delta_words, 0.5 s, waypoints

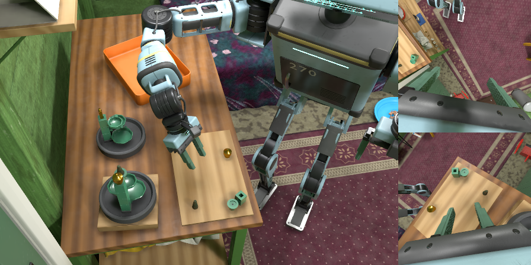R -8 944 673, 39 89 -25, -55 1 -83, 46. L 438 756 522, 0 100 0, 85 0 -52, 110. Base. Camera 1880, 0 77 63, 100 0 0

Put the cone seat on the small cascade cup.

R right 86 down 27 near 43 ccw 48 tipleft 1 L right 0 B500500500
